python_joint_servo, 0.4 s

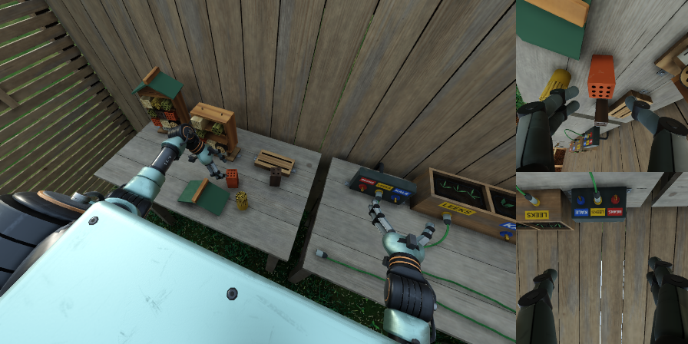R joints -30 4 128 -13 -25 -77, 478 -265 297, 96 -8 -28, 6 100 -7, 126, tips 0 -75 146, 12 74 147, -12 74 147. L joints 13 32 72 -120 80 11, 516 370 137, 20 -45 -87, 91 41 0, 66, tips 0 42 145, 12 -41 147, -12 -41 147. Torso joints 931. Base. Camera 118 30 841, 52 22 -83, 40 -92 0
right.servo_j([-0.523, 0.066, 2.232, -0.225, -0.432, -1.351])
right.gripper.move(0.126)
right.move_thumb(0.000, -0.075, 0.146)
right.move_index(0.012, 0.074, 0.147)
right.move_middle(-0.012, 0.074, 0.147)
left.servo_j([0.225, 0.558, 1.250, -2.089, 1.401, 0.196])
left.gripper.move(0.066)
left.move_thumb(0.000, 0.042, 0.145)
left.move_index(0.012, -0.041, 0.147)
left.move_middle(-0.012, -0.041, 0.147)
torso.move(0.931)
base.move(0.000, 0.000, 0.000)

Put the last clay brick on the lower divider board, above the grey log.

left.servo_j([0.263, 0.474, 1.134, -2.161, 1.351, 0.123])
left.gripper.move(0.067)
